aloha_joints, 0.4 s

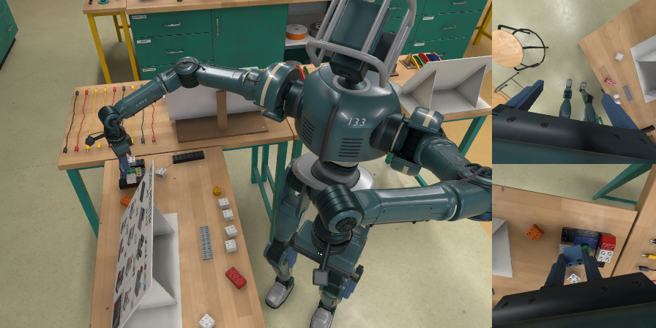R joints 54 86 -71 65 -85 74 0, 349 -661 98, 0 1 -100, -38 -92 -1, 31. L joints 116 27 -101 73 -68 98 -135, 530 160 371, 0 0 -100, 0 -100 0, 110. Torso joints 490. Base. Camera 935 243 1044, -61 -39 -69, -55 84 1
[2.029, 0.479, -1.759, 1.270, -1.193, 1.718, -2.361, 1.00, 0.948, 1.498, -1.235, 1.135, -1.479, 1.297, 0.008, 0.28, 0.490, 0.000, 0.000, 0.000]

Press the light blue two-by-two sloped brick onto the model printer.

[2.029, 0.479, -1.759, 1.269, -1.193, 1.718, -2.361, 1.00, 0.948, 1.391, -1.228, 1.003, -1.501, 1.288, 0.271, 0.00, 0.490, 0.000, 0.000, 0.000]
